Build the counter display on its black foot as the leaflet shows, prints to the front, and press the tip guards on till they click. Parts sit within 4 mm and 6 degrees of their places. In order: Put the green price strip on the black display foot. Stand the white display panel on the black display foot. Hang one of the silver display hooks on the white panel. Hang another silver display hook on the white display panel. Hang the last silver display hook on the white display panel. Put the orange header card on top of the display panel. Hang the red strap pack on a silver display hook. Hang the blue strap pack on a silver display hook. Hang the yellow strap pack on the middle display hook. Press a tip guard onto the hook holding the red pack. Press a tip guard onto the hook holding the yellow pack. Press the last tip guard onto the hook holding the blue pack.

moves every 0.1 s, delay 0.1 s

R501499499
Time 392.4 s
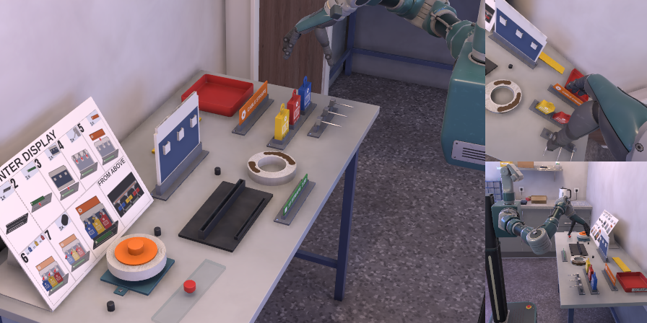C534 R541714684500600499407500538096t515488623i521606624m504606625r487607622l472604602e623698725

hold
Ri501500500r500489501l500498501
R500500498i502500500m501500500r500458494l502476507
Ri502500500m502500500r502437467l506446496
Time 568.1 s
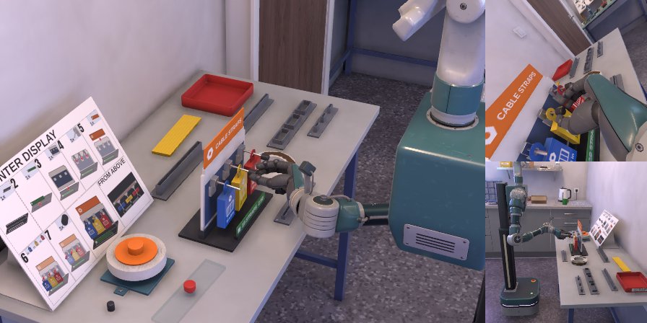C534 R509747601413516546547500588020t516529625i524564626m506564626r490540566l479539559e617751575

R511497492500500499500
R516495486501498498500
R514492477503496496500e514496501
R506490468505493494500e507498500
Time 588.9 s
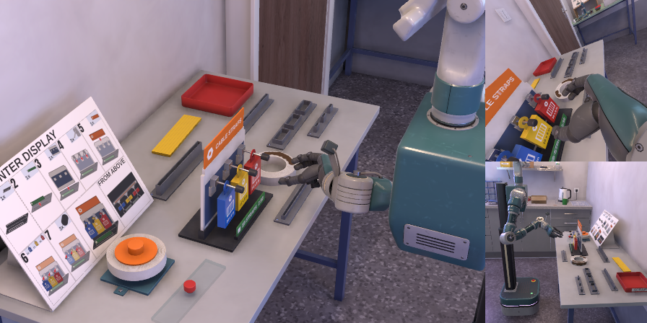C534 R527745600419542542546500589060t515509624i524584625m507584626r490541566l478539560e630744579

done
